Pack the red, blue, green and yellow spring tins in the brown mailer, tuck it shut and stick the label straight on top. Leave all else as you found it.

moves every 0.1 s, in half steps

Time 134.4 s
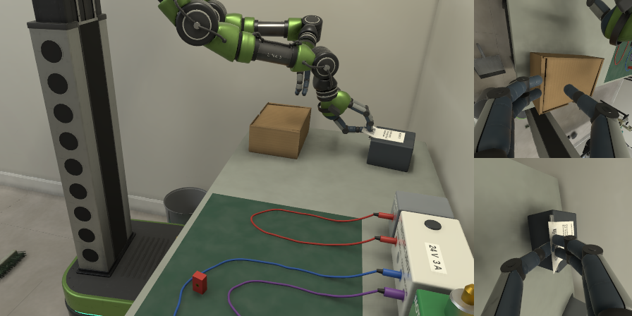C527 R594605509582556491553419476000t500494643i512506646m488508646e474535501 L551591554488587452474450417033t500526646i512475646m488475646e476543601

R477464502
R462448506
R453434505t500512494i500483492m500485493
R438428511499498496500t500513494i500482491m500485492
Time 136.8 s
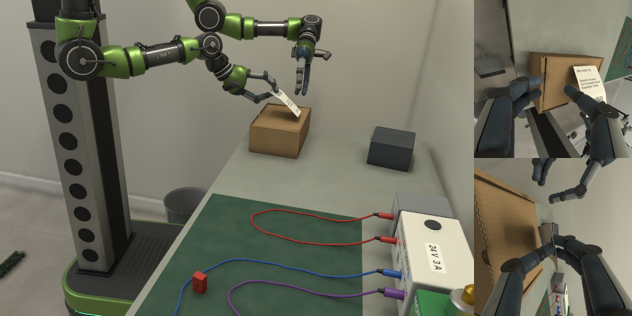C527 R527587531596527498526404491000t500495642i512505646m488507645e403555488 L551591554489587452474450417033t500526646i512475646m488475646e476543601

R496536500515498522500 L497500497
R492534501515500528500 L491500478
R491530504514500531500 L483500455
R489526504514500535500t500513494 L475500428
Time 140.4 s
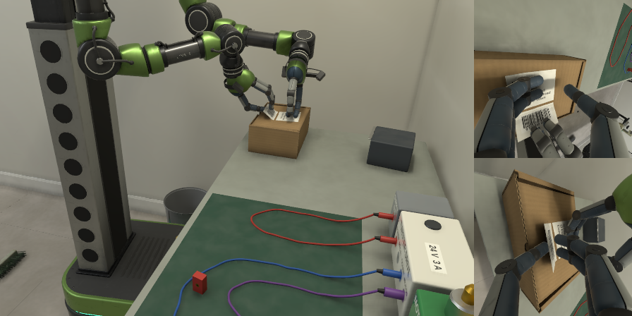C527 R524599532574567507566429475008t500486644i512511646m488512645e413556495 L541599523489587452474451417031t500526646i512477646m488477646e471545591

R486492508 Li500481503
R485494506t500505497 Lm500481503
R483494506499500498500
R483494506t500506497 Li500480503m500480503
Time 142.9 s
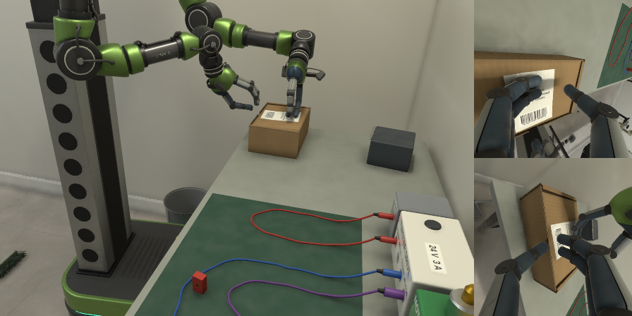C527 R512598536580560505560423477014t500484646i512515646m488515647e403555489 L541599522489587452474451417033t500526646i512475646m488475646e471544590

hold
R492494486t500492500i500508500m500509500 L491504505
R481486467t500483500i500517500m500517500 L488488502i500480503
R468478444t500476500i500524500m500524500 L478484481
R457470429t500474500i500527500m500527500 L472488460m500483502
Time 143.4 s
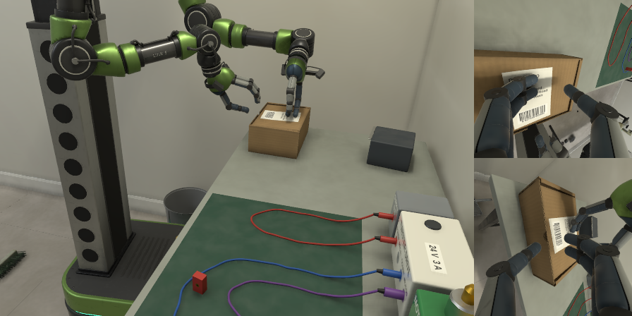C527 R510597532579561505560423477044t500469646i512529647m488529647e399554487 L540597521489587452474451417043t500526646i512466649m488466649e470545591

R452466420t500473500i500527500m500527500 L474502461i500491501m500489501
R449464419t500475500i500525500m500528500 L479514474i500499500m500497500
R457470429t500473499i500527499m500527499 L490526491i500504500m500503500
R468478444t500482499i500519499 L495532504i500507500m500506500
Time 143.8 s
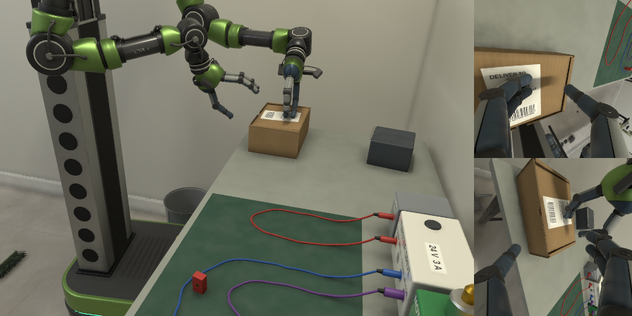C527 R503591519579560505560423477111t500435646i512563647m488564648e387551486 L538597517489587452474451417048t500526646i512461649m488461649e469546589

R483486466t500490499m500510499 L503532518i500508500m500507500
Ri500504500m500503500 L505526530i500507500m500506500
L509522539i500504500m500503500
L511516545m500499501
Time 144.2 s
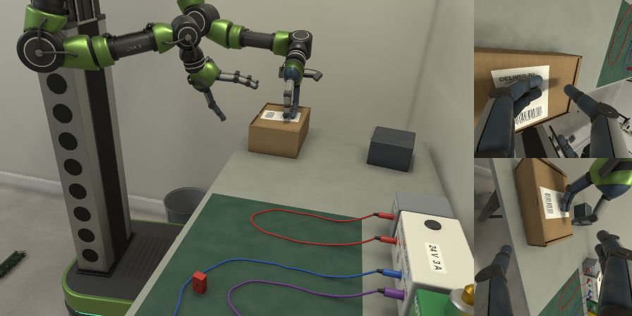C527 R501590515580560505560423477126t500425645i512575646m488574647e383550487 L539600521489587452474451417031t500526646i512478646m488477646e469546590

L511508551i500495501
L512504553i500492501m500492502
L507490545i500491502m500490502
R499500503 L498478529i500490502m500490502
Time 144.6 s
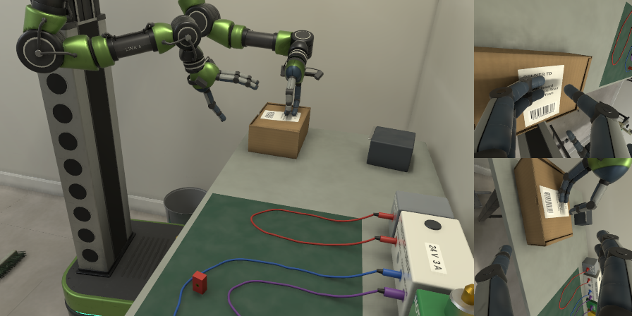C527 R501590515580560505560423477126t500425645i512574647m488574647e383550487 L541600528489587452474450417030t500526646i512478646m488478646e470546593

L471474496i500491502m500490502
L441478469i500494501
L418488448i500502500m500502500
L414498443i500504499m500505499
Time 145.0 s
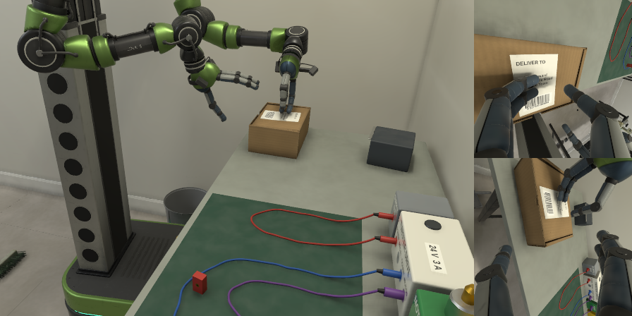C527 R501590515579560505560423477126t500425645i512574647m488574647e383550487 L534596525489587452474451417038t500526646i512470648m488470648e463549593

L437508458
L464516478m500503499
L489520498i500501500
L499524509498500501500i500501500
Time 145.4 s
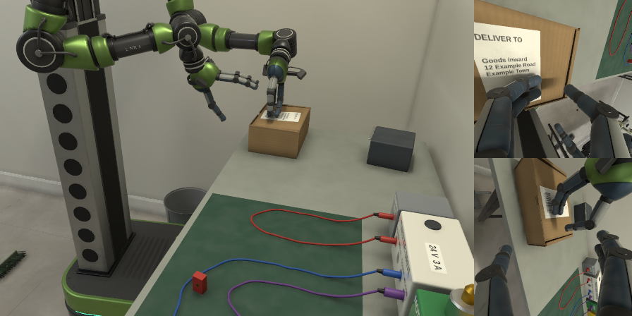C527 R501590515580560505560423477126t500425645i512574647m488574647e383550487 L526598520489587452474451417034t500526646i512474647m488474647e457551593

L505518524
L509510533
L510508543
L512506549i500496501m500495502
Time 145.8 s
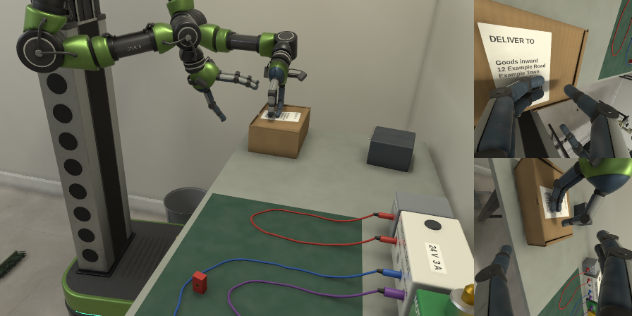C527 R500590515580560505560423477126t500425645i512574647m488574647e383550487 L528600524489587451474450417030t500526646i512479646m488479645e458551594

L514504553i500495501
L514500553i500494501m500493502
L511486545i500493502m500492502
L508472538i500492502m500491502
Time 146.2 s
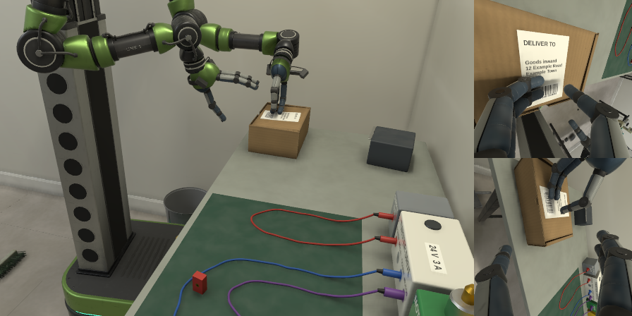C527 R501590515580560505560423477126t500425645i512574647m488574647e383550487 L530600531489586451474450417031t500526646i512477646m488478646e458551596

L505472524m500492501
Li500500499m500499500
Li500503499m500503499
hold
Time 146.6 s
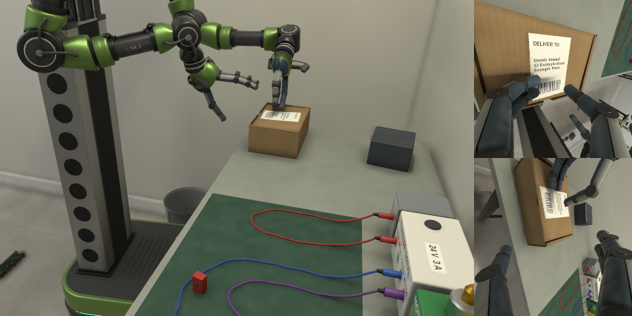C527 R501590515580560505560423477126t500425645i512574647m488574647e383550487 L531596534489587451474450417036t500526646i512473647m488472647e458551597

L498498501
L498498501
hold
hold
R496498500
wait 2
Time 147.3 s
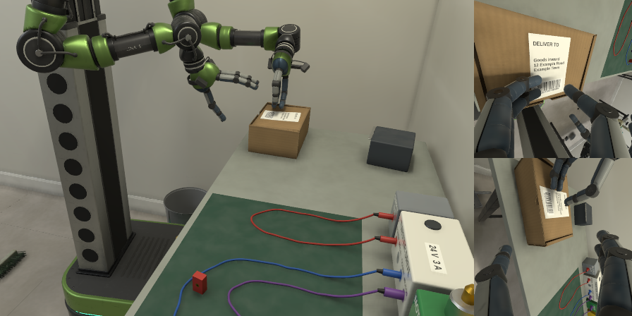C527 R500590515580560505560423477126t500425645i512574647m488574647e383550487 L531596534488587451474450417034t500526646i512475647m488474647e458551597

hold
hold
L480498476
L462498451
L446502427
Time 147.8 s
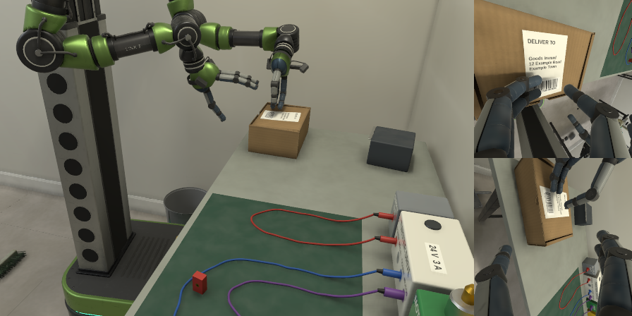C527 R500590515579560505560423477126t500425645i512574647m488574647e383550487 L529596531488587451474450417034t500526646i512475647m488474647e457551597

L448506421
L462510442
L480516469
L493522494
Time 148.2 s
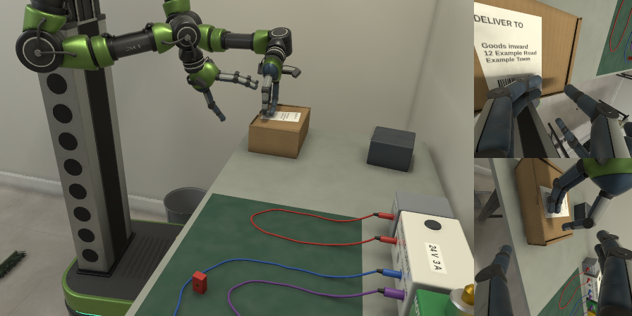C527 R500590514580560505560423477126t500425645i512574647m488574647e383550487 L522598521489587452474450417034t500526646i512475647m488474647e453552595

L499524509
L507518523
L509512535
L511508545
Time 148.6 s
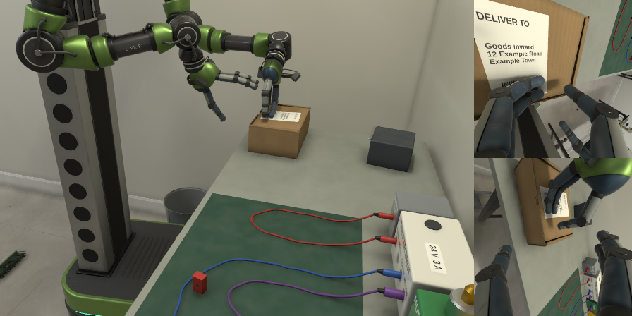C527 R500590515580560505560423477126t500425645i512574647m488574647e383550487 L523600523489587451474450417029t500526646i512479645m488479645e454552595

L513504551i500495502m500494502
L513504551i500494502m500493502
L513500551i500492502m500492503
L511486545i500491502m500491503
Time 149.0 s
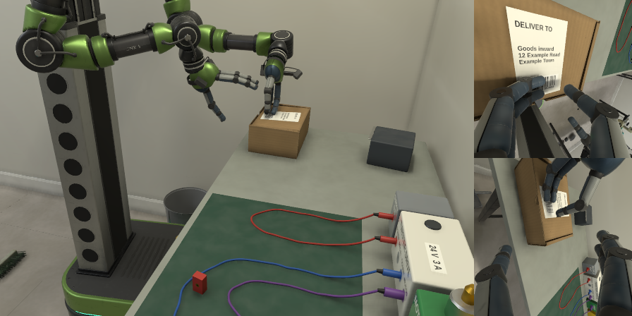C527 R500590515580560505560423477126t500425645i512574647m488574647e383550487 L525600531489586451474450417029t500526646i512479646m488479645e454552597

L508472538i500491502
L506472526i500492502m500491502
Li500499500m500498500
L500490504i500503499m500503499
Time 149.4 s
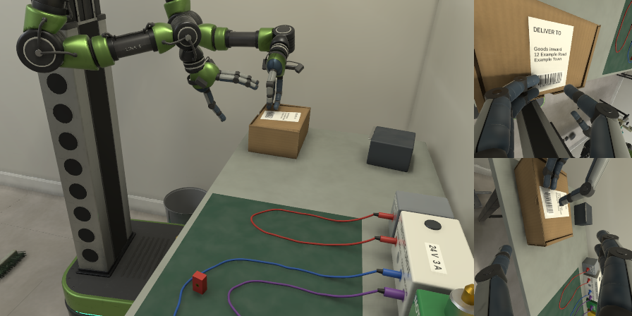C527 R500590515579560505560423477126t500425645i512574647m488574647e383550487 L527597536489587451474450417038t500526646i512471648m488470648e454552598

Li500504499
Lm500503499
Lm500502499
hold
L504498499
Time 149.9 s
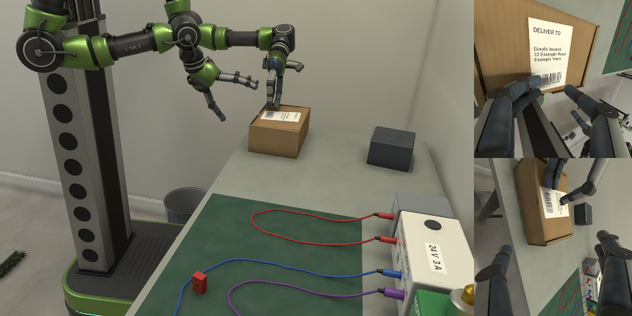C527 R500590515580560505560423477126t500425645i512574647m488574647e383550487 L527597536488587451474450417034t500526646i512474647m488475647e454552598

L528494485
L557492469
L583496455
L592504450
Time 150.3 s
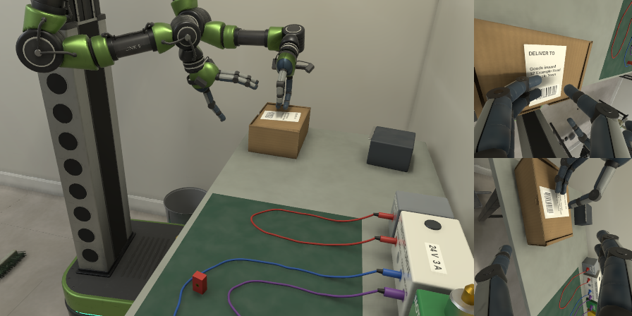C527 R500590515580560505560423477126t500425645i512574647m488574647e383550487 L536596531488586451474450417034t500526646i512474647m488475646e462549596

L571510462
L540514480
L514520497
L501522508
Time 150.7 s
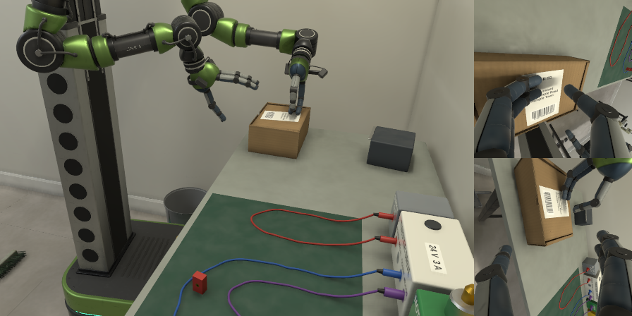C527 R500590515579560505560423477126t500425645i512574647m488574647e383550487 L543599527488587451474450417034t500526646i512475647m488475646e472544592

L502516516
L504508522
L506490526m500497501
L505474524i500495502m500495502
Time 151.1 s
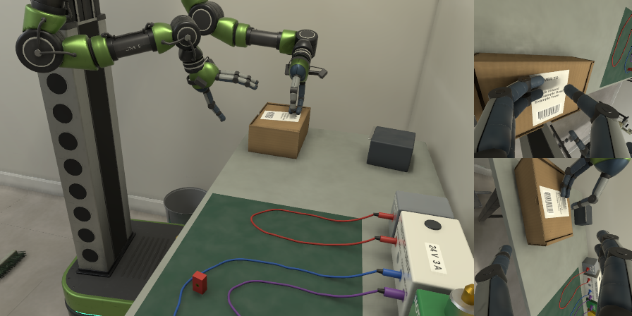C527 R500590515580560505560423477126t500425645i512574647m488574647e383550487 L544599530489587451474450417032t500526646i512477646m488477646e473544593

L503472518
Li500499500m500499500
hold
hold
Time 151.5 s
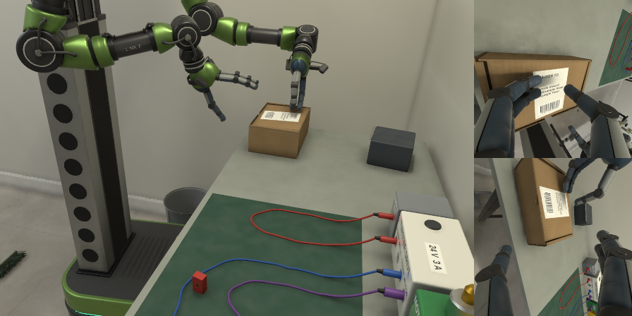C527 R500590515580560505560423477126t500425645i512574647m488574647e383550487 L545596532489587451474450417034t500526646i512475647m488475647e472545594

hold
hold
L499476503t500508500i500492500m500492500
L497454508t500517500i500484500m500484500
L490430530t500523500i500477500m500477500
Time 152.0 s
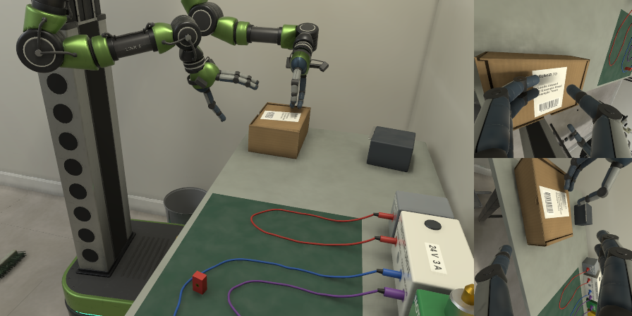C527 R500590515579560505560423477126t500425645i512574647m488574647e383550487 L545594532489587451474450417048t500533646i512468647m488468647e472545594

L482418552t500526500i500474500m500474500
L475418578t500524500i500473500m500473500
L471422593t500523500i500475499m500475499
L470432600t500514500m500484499
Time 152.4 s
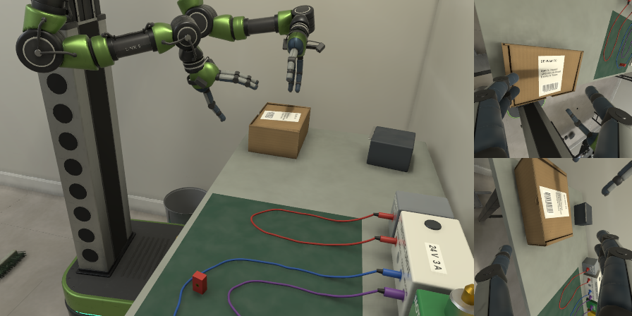C527 R500590515580560505560423477126t500425645i512574647m488574647e383550487 L542581542489587451474450417112t500565646i512435647m488435647e467547598

L471438597t500511499i500491499m500491499
L475450580t500505499
L480462559
L488478535
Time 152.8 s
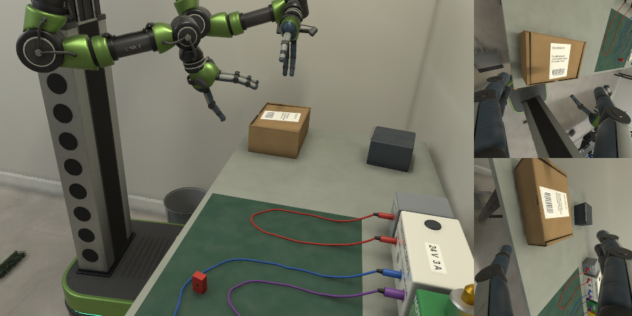C527 R500590515580560505560423477126t500425645i512574647m488574647e383550487 L538572556489587451474450417126t500575645i512426646m488426646e464549603

hold
hold
L498498501
hold
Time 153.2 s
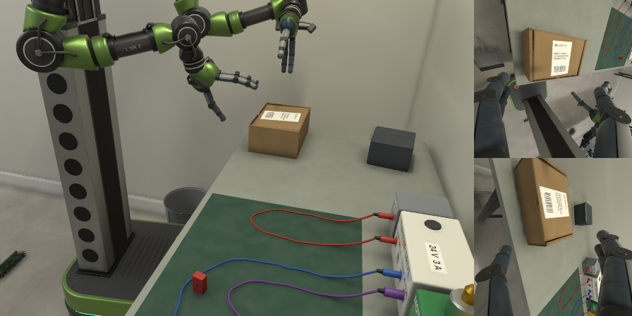C527 R500590515580560505560423477126t500425645i512574647m488574647e383550487 L537571558489587451474450417126t500575645i512426646m488426646e464549603

hold
hold
hold
hold
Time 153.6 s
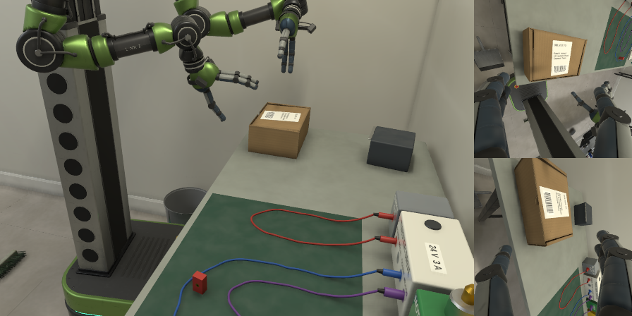C527 R500590515580560505560423477126t500425645i512574647m488574647e383550487 L537571558488587451474450417126t500575645i512426646m488426646e464549603

hold
hold
hold
hold
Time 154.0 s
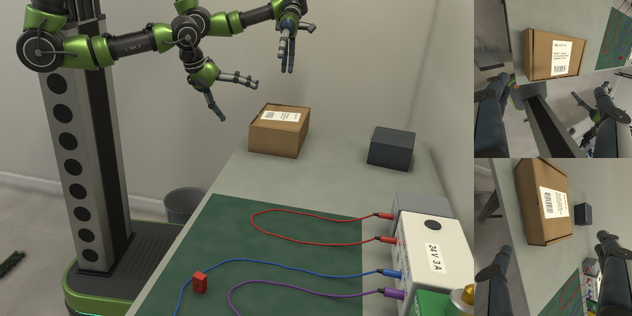C527 R500590515580560505560423477126t500425645i512574647m488574647e383550487 L537571558488587451474450417126t500575645i512426646m488426646e464549603

done
